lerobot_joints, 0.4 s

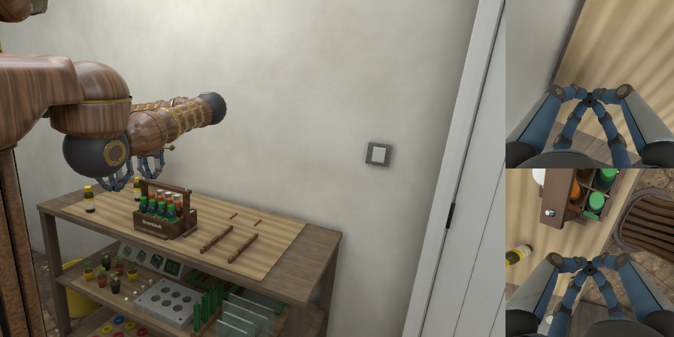R joints 3 96 -97 108 93 -81 -52, 477 187 1006, 0 1 -100, -91 41 0, 21, tips 0 -20 178, 21 -1 178, 0 21 178, -20 0 177. L joints 43 90 -101 82 -90 77 -68, 798 303 940, 5 0 -100, -28 -96 -1, 21, tips 0 20 178, 20 1 178, 0 -21 178, -20 0 178. Torso joints 331. Base. Camera -371 -839 1497, 85 42 -30, 46 -89 5
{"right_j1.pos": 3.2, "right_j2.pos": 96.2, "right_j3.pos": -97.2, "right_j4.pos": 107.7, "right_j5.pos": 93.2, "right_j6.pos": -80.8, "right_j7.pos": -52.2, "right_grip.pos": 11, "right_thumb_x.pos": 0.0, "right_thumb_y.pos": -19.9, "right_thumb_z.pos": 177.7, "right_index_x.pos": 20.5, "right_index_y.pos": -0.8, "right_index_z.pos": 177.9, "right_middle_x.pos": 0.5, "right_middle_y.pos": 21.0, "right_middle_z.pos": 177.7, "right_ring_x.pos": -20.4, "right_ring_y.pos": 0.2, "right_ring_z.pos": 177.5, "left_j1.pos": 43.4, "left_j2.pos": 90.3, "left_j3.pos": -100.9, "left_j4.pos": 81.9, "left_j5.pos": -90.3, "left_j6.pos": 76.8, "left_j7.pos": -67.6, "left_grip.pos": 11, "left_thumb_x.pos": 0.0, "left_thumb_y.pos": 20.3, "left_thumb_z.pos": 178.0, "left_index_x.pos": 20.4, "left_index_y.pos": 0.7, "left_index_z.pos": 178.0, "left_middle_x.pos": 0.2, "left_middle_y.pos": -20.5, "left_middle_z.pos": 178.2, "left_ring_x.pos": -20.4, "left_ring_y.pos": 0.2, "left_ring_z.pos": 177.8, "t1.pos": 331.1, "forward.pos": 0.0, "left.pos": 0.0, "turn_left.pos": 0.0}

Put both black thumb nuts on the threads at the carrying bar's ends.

{"right_j1.pos": 9.9, "right_j2.pos": 98.3, "right_j3.pos": -93.7, "right_j4.pos": 111.9, "right_j5.pos": 96.4, "right_j6.pos": -83.3, "right_j7.pos": -71.5, "right_grip.pos": 3, "right_thumb_x.pos": 0.0, "right_thumb_y.pos": -7.7, "right_thumb_z.pos": 170.9, "right_index_x.pos": 2.5, "right_index_y.pos": 1.1, "right_index_z.pos": 167.9, "right_middle_x.pos": 0.1, "right_middle_y.pos": 3.4, "right_middle_z.pos": 167.6, "right_ring_x.pos": -3.8, "right_ring_y.pos": 0.0, "right_ring_z.pos": 168.2, "left_j1.pos": 44.5, "left_j2.pos": 92.2, "left_j3.pos": -100.2, "left_j4.pos": 88.7, "left_j5.pos": -89.4, "left_j6.pos": 78.3, "left_j7.pos": -45.4, "left_grip.pos": 3, "left_thumb_x.pos": 0.0, "left_thumb_y.pos": 7.2, "left_thumb_z.pos": 170.9, "left_index_x.pos": 1.4, "left_index_y.pos": -1.3, "left_index_z.pos": 168.0, "left_middle_x.pos": -0.2, "left_middle_y.pos": -1.0, "left_middle_z.pos": 167.4, "left_ring_x.pos": -2.4, "left_ring_y.pos": 1.2, "left_ring_z.pos": 167.8, "t1.pos": 328.8, "forward.pos": 0.0, "left.pos": 0.0, "turn_left.pos": 0.0}
